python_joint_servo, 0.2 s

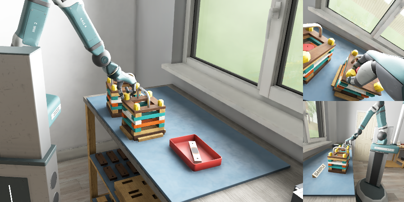R joints 57 12 141 -12 19, 313 -349 176, 20 5 -98, 31 -95 2, 10, tips 13 29 124, 15 64 125, 7 44 72. Torso joints 663. Base. Camera -1036 -507 714, 92 3 -38, 4 -100 3
arm.servo_j([1.002, 0.202, 2.455, -0.203, 0.325])
arm.gripper.move(0.010)
arm.move_thumb(0.013, 0.029, 0.124)
arm.move_index(0.015, 0.064, 0.125)
arm.move_middle(0.007, 0.044, 0.072)
torso.move(0.663)
base.move(0.000, 0.000, 0.000)

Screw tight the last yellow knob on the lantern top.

arm.servo_j([1.009, 0.198, 2.475, -0.239, 0.407])
arm.gripper.move(0.015)
arm.move_thumb(0.015, 0.025, 0.124)
arm.move_index(0.015, 0.070, 0.125)
arm.move_middle(0.007, 0.044, 0.074)
